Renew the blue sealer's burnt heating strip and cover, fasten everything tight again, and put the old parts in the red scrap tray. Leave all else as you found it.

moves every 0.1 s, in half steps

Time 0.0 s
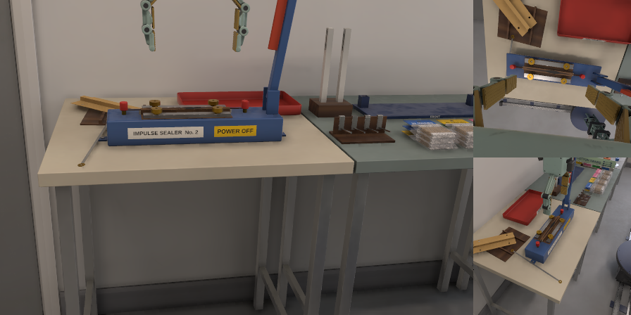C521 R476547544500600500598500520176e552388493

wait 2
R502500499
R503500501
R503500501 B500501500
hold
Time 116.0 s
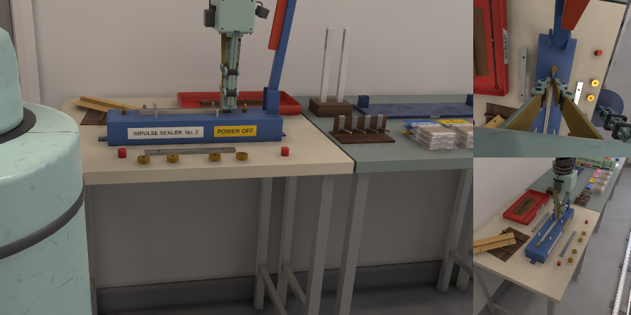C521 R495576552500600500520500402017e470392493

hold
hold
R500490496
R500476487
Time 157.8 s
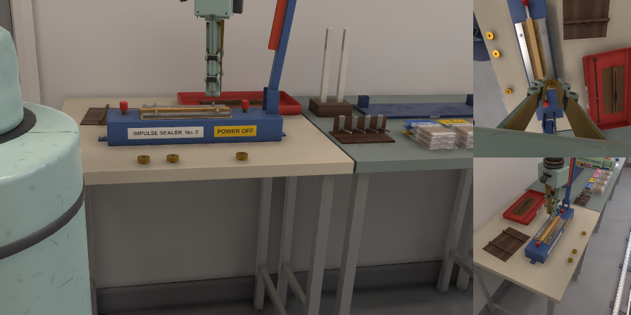C521 R486569558500600500510500599023e463389493

hold
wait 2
R500510500
R502522499
R502526499
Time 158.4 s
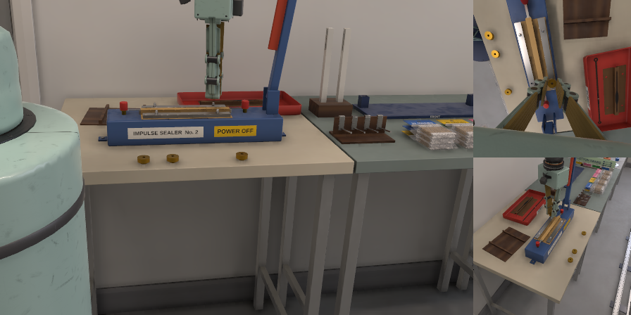C521 R486570558500600500510500599023e463390494

R499522498
R500512500
hold
hold
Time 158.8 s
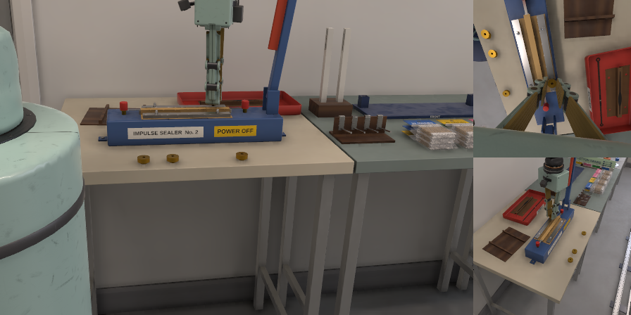C521 R486574558500600500511500599023e464392495

R500502500500534500500
R499502498502566499500
R499502498500580500500
R500502500500580500500
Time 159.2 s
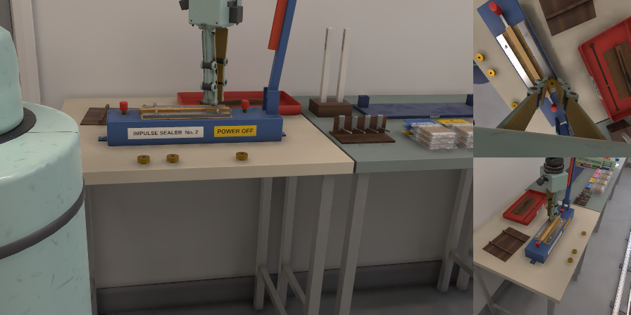C521 R486574558500600500547500588023e464392495

R500502500500582500500
R500502500500582500500
R500502500500580500500
R499502498500580500510
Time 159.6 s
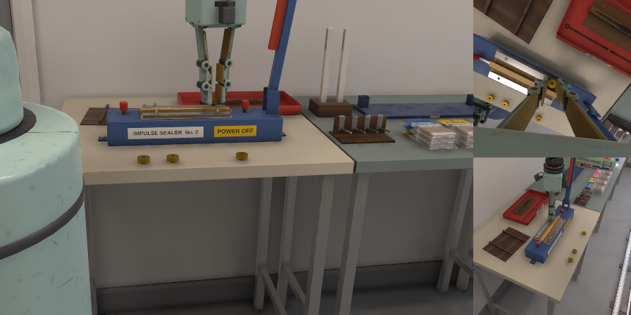C521 R486574558500600500589500546023e464392495

R500502500500560500504
hold
R497500499
R493498499500500500500
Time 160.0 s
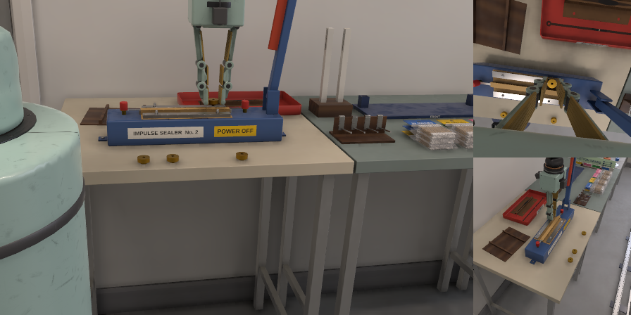C521 R486574558500600500598500520027e464392495

R494496487
R498498465
R507498461
R514500478
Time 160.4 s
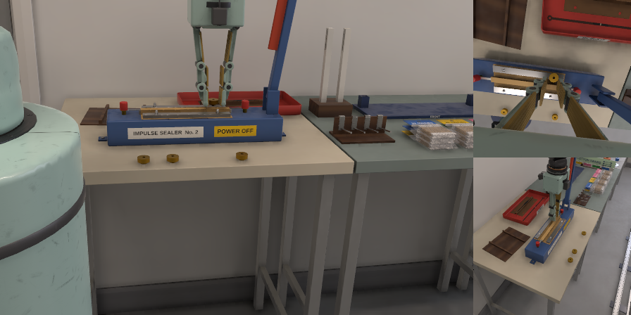C521 R487574553501600501598499520028e464389493

R511500526
R497500571
R482500576
R482502540
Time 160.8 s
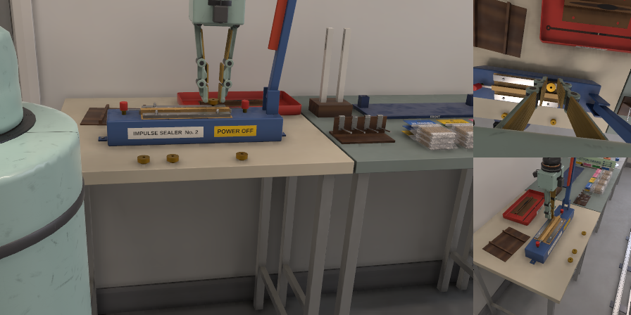C521 R486574562499600498598501520027e463394497

R488500481
R503500429
R516500423
R518500460
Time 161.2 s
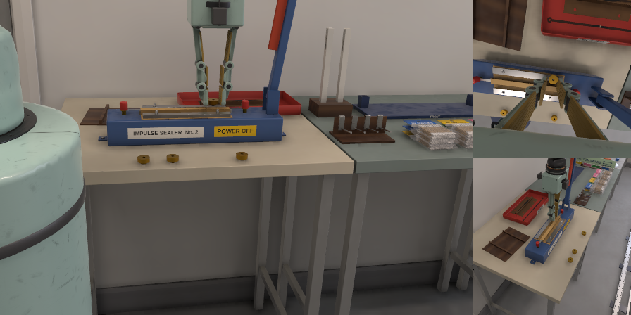C521 R487574553501600501598499520027e464390494

R511500522
R496500569
R484500575
R481500538
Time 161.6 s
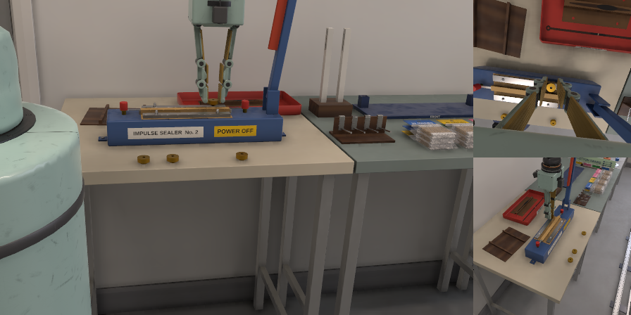C521 R486574562500600499598501520027e463394497

R490498480
R504500431
R516502423
R518500460
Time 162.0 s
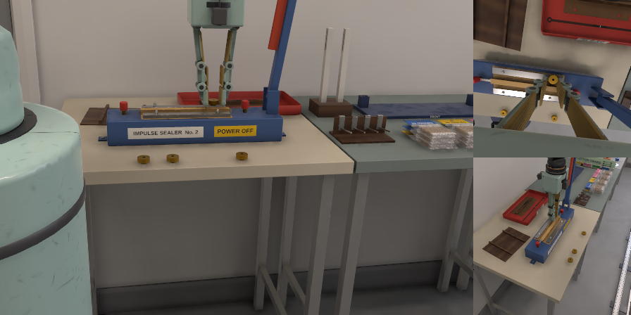C521 R487574553501600501598499520027e464390494

R510500520
R496500569
R484500577
R482500540
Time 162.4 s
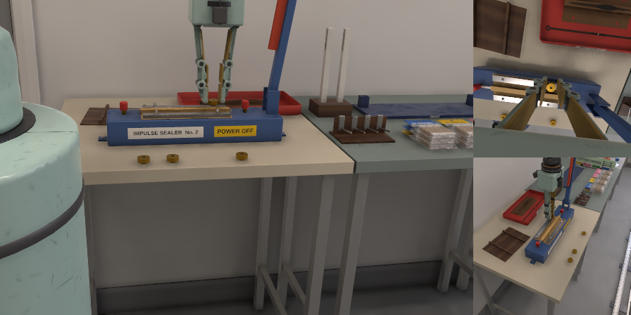C521 R486574562500600499598501521027e463394497

R488500481
R504500431
R515502421
R517500458
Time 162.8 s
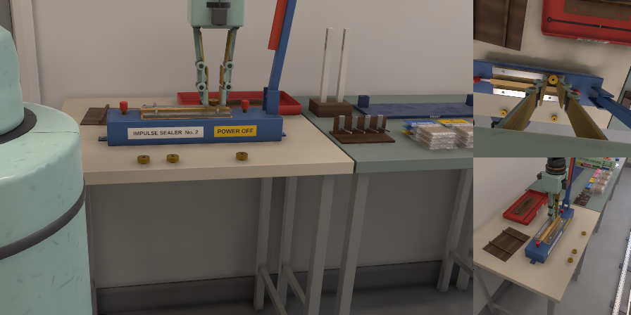C521 R487574553501600501598499520027e464390494

R511502517
R499500561
R486500567
R482500536
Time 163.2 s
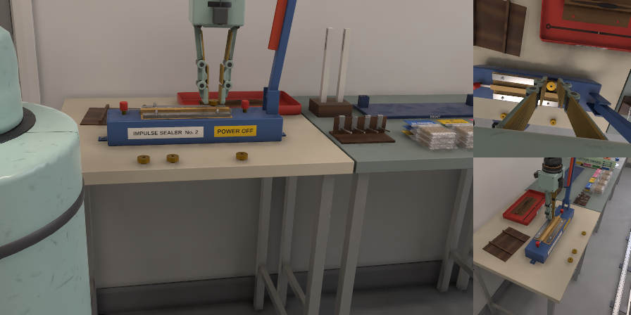C521 R486574560500600500598500521027e463393497

R488500486
R498500447
R509500442
R515500468
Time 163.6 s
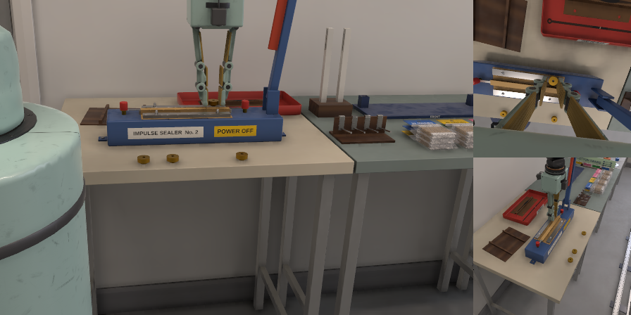C521 R487574555501600501598499520028e464390494

R512500514
R499500552
R488500557
R483500529
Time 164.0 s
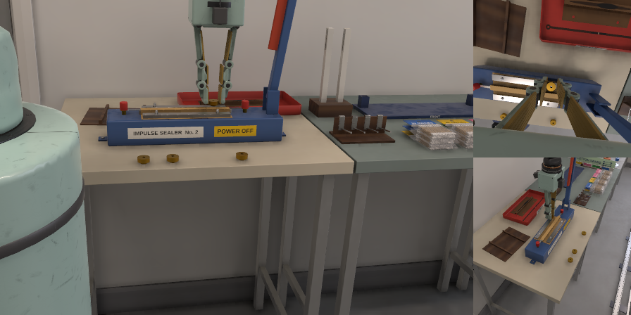C521 R486575561500600499598500521027e463394497

R486500494
R497500472
R505500469
R505500482499500503485
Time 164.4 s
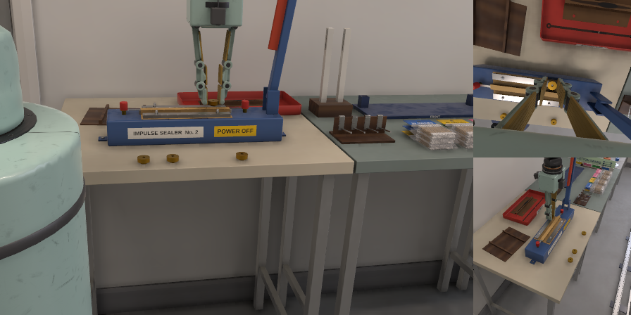C521 R486574558501600501598499520028e463392496

R504500494
R502502499498500501500
hold
hold
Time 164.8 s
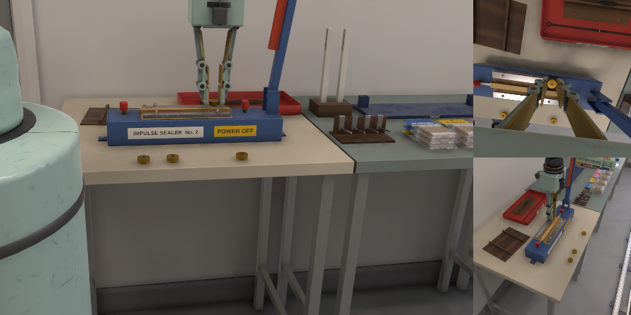C521 R486574558500600500598500521024e464392496

R499502498500522500500
R499502498500554500500
R499502498500576500500
R499500498500582500500
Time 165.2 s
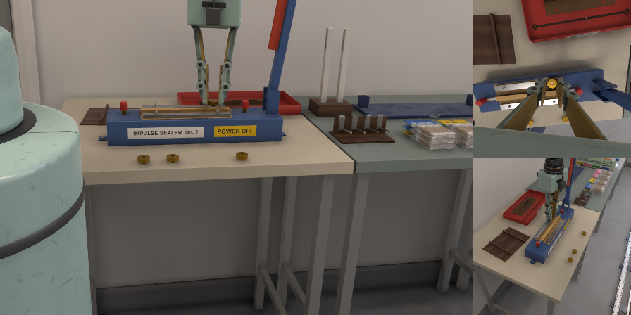C521 R486575558500600500599500487023e464392496

R500500500498582501500
R500500500499582503500
R500500500501570502500
R500500500502542499500
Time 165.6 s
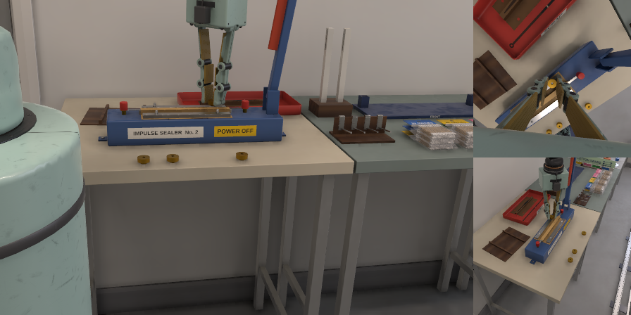C521 R486575558499600499580500441023e464392496

hold
hold
R500500500500502500512
R500500500500502500500
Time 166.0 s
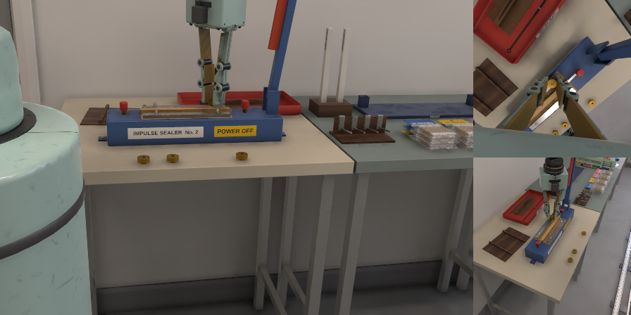C521 R486575558500600500574500432023e464392496

hold
hold
R499500498500500500506
R493490490500496500500
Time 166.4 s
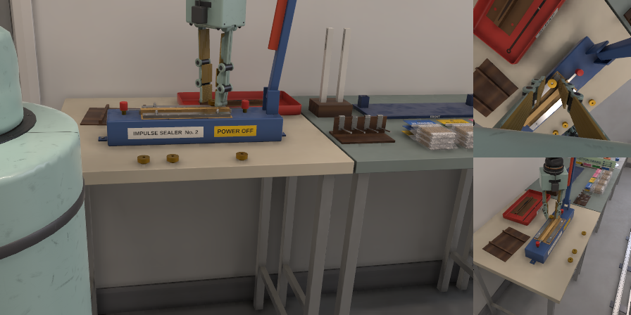C521 R486575558500600500573500432039e464392496

R484476477500488500500
R468476449500472500500
R451490424500458500500
R441498409498450501500
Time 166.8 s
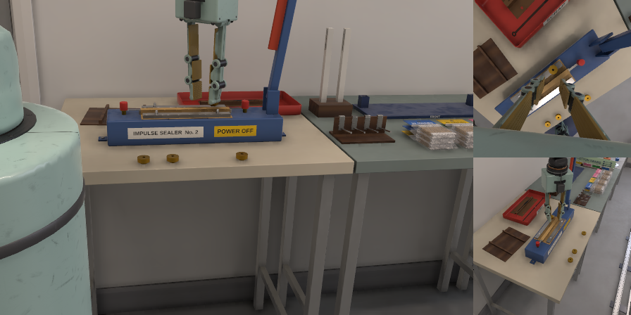C521 R480571547500600501585500447042e460385490

R440500405498446501500
R439506403498446501500
R439512403496446502500
R440522405495448503500
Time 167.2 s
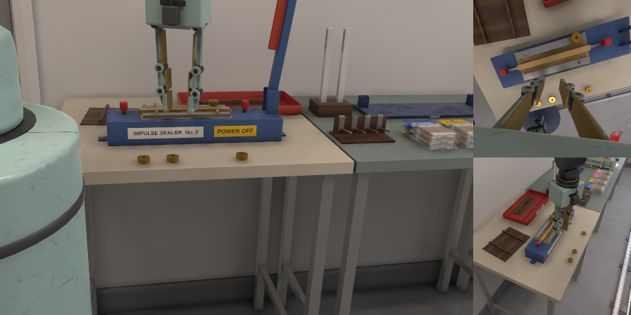C521 R467572527501600502599499484042e454378485

R444534409496450502500
R447544415496452502500
R450544422496456502500
R462534441496468502500
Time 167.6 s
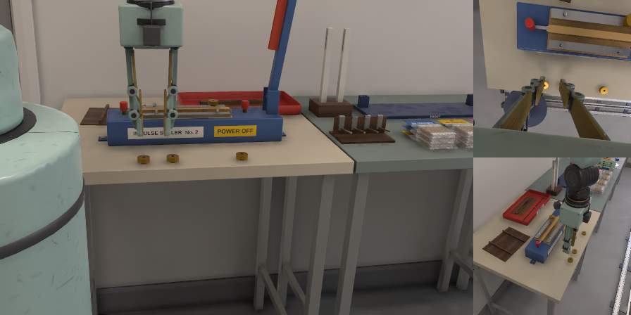C521 R456580508500600502598499520042e450379488

R478522460496480502500
R490512480496490502500
hold
hold
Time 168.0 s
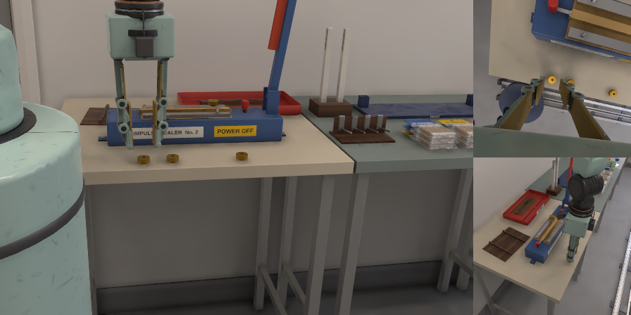C521 R453584503500600501595500530042e450382490

R500498500498500501500
hold
hold
hold
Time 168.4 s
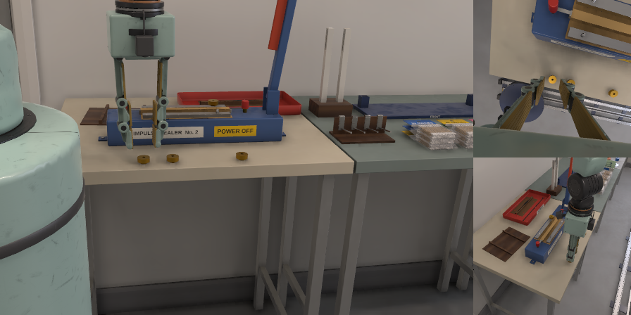C521 R453583503500600500595500530042e450381490

R499520503
R500540504
R500546504
R500534500500500500470
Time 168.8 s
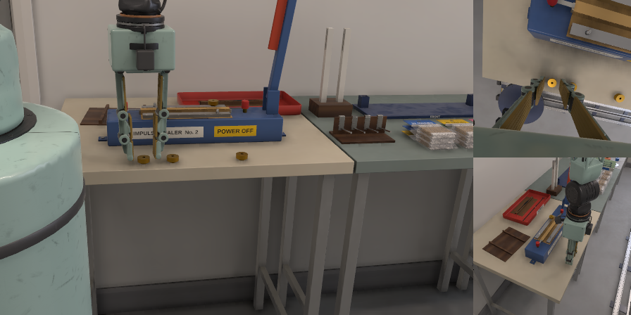C521 R453591503500600500596500530042e451388496

R500516500
R500506500
hold
hold
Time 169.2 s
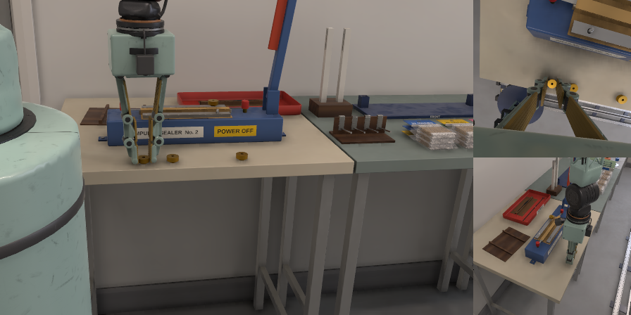C521 R453592503500600500595500530023e451390497

hold
hold
hold
R500478500500486500500
R500454504500470500500
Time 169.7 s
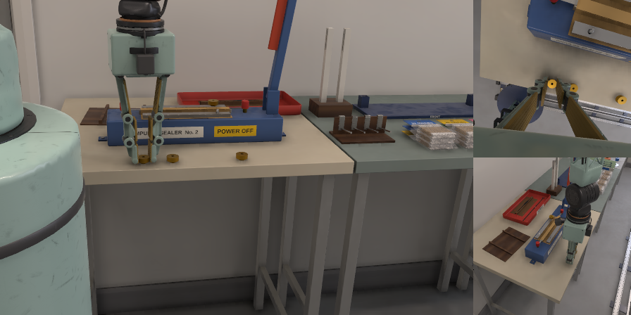C521 R453591504500600500594500533023e451388496

R502434526500448500500
R505430555500430500500
R508432579498420501500
R509440596498416501500
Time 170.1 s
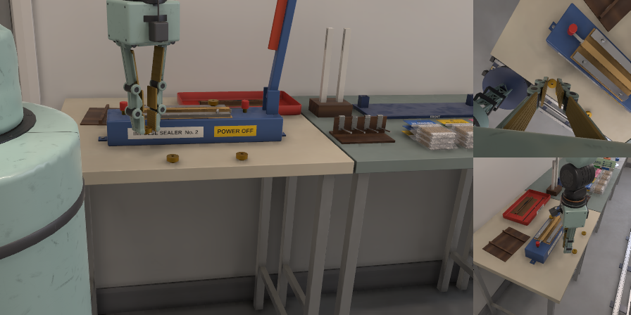C521 R453576513500600500569500573023e447377486

R509456603500416500500
R509472598502420499500
R508486574504438500500
R505496547504460500500
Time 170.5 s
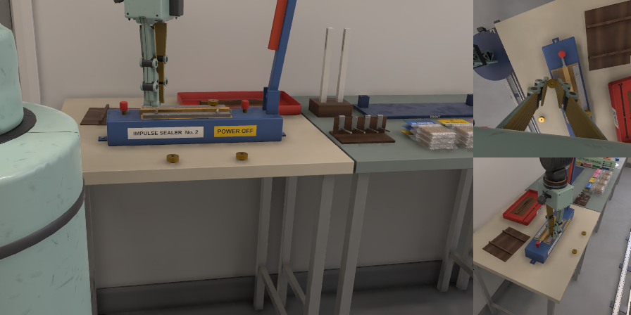C521 R455569533500600498519502598023e445377486

R503502523504480500500
hold
hold
hold
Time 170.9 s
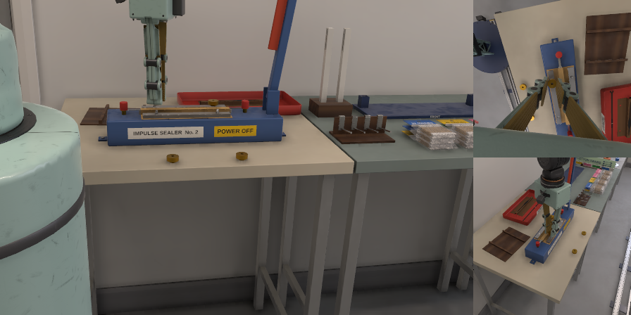C521 R455569536500600499510501599023e445378487

hold
hold
hold
R500510500
R500520500
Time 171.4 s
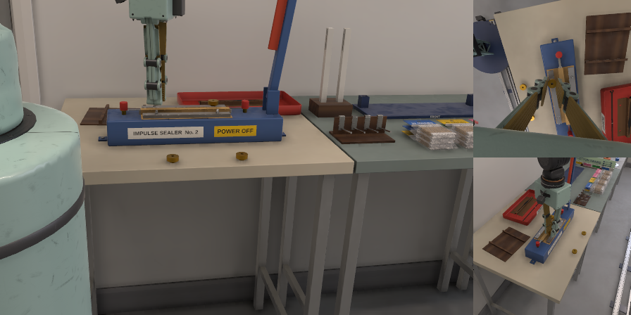C521 R455570535500600499511500599023e445378488

R501524502
R500520500
R500512500503500501500
hold
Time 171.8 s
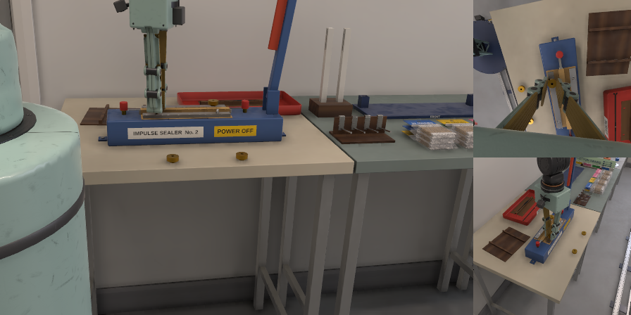C521 R455574535500600500511500599023e446381490

hold
R500502500499536498500
R500502500500570500500
R500502500500582500500
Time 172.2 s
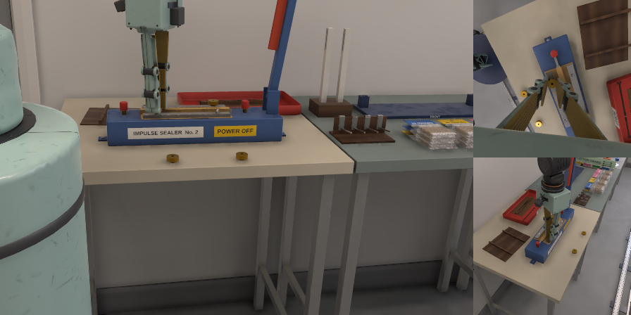C521 R455574535500600500528500596023e446381490

R500502500500582500500
R500502500500580500500
R500502500500580500500
R500502500500582500500
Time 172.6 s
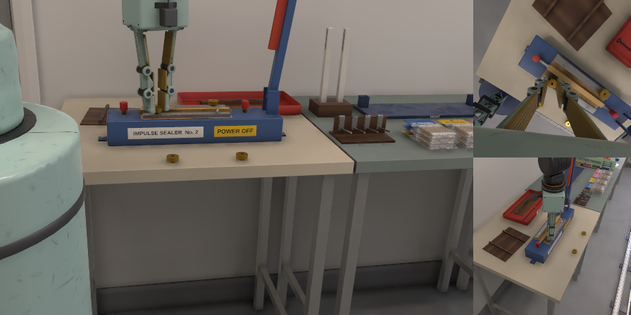C521 R455574535500600500582500557023e445381490

R500502500498580501510
R500502500501556502504
R500502500500524500500
R497500499500506500500
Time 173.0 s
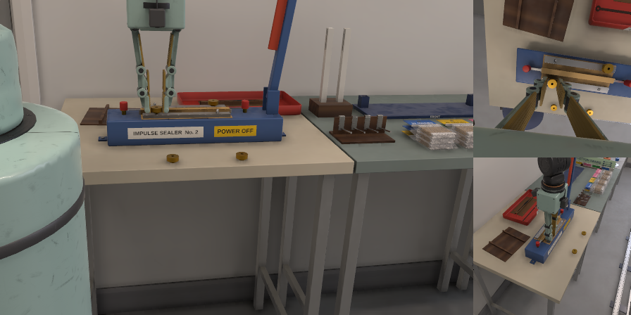C521 R455574535500600500598500521027e445381491

R495496498
R496496482
R499498462
R508498462
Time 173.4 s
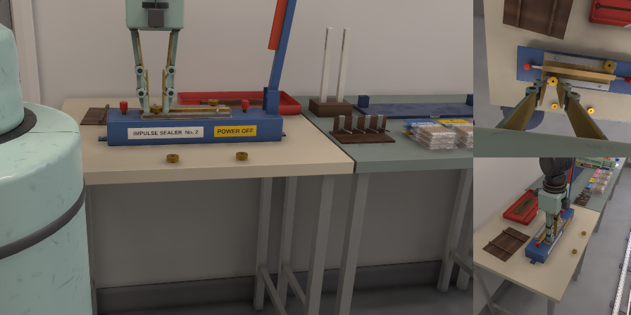C521 R455574533500600501598500520028e446380489

R515500481
R511500530
R494502574
R484500575
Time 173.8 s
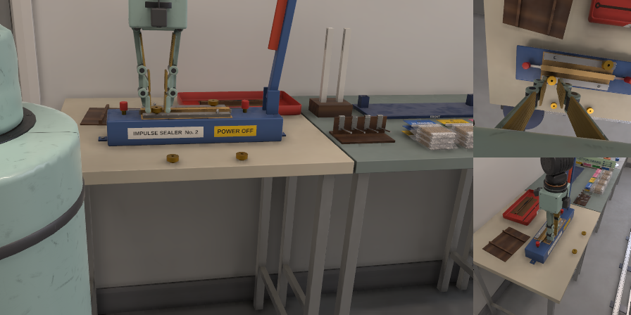C521 R456574534499600500598501520029e446381491

R481502534
R489500474
R505500428
R516500425
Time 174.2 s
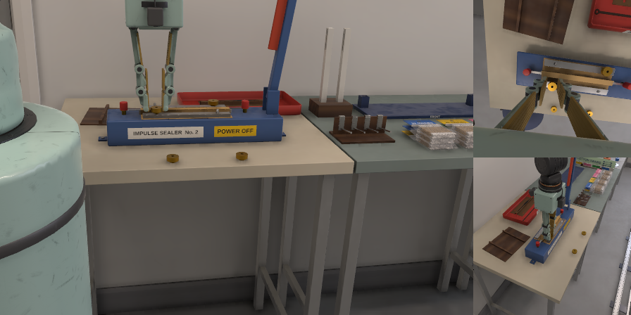C521 R455574535501600500598499521027e445380490

R518500464
R511502526
R495500572
R484500575
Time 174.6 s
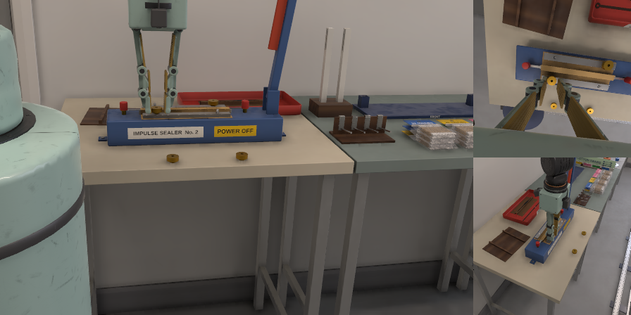C521 R455574536499600500598501521027e446381491

R481500534
R491498473
R505500428
R516500425
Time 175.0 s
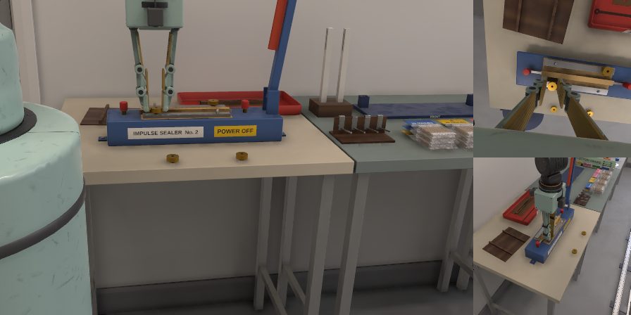C521 R455574534501600500598499520028e445380490

R519500466
R509500527
R495500572
R484500575
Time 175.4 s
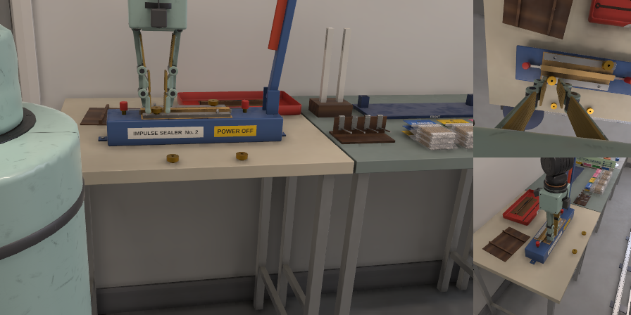C521 R455574536499600500598501521027e446381491

R481500534
R491500473
R507500428
R516500425
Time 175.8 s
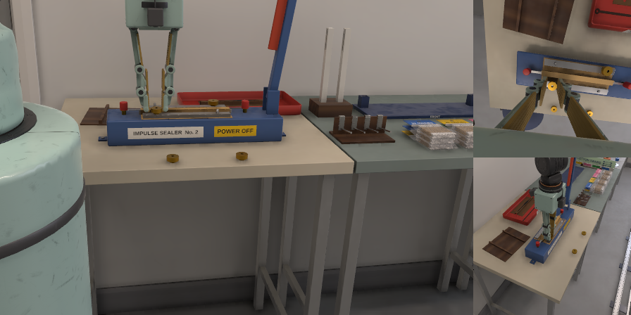C521 R455574535501600500598499520028e445380490

R518502464
R510502524
R495500563
R485500565
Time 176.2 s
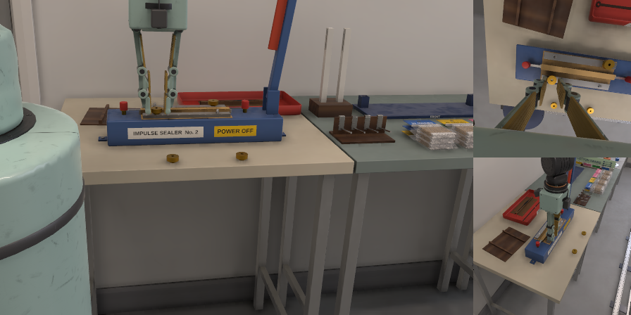C521 R455574536499600500598501521027e446381491

R484500530
R489500483
R500500446
R513500445
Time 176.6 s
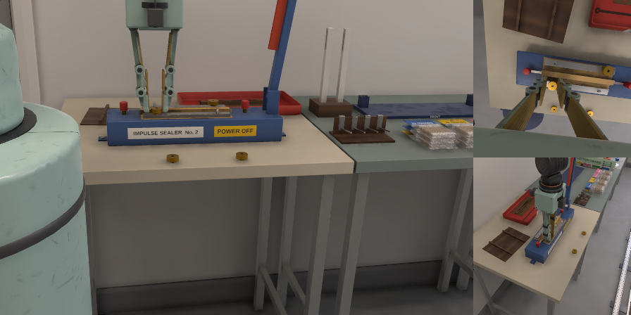C521 R455574535501600500598499520028e445381490

R517500471
R509502518
R498500555
R487500555
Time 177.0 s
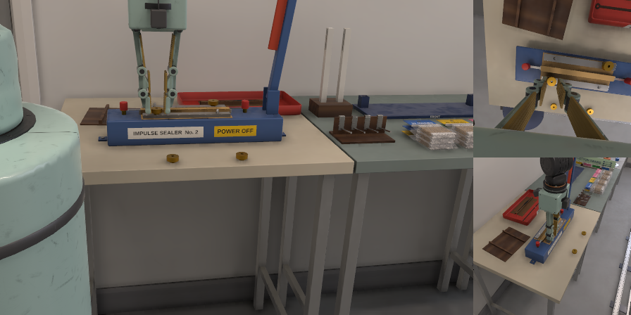C521 R455574536499600500598501521028e446381491

R483500529
R488500493
R499500471
R505500471
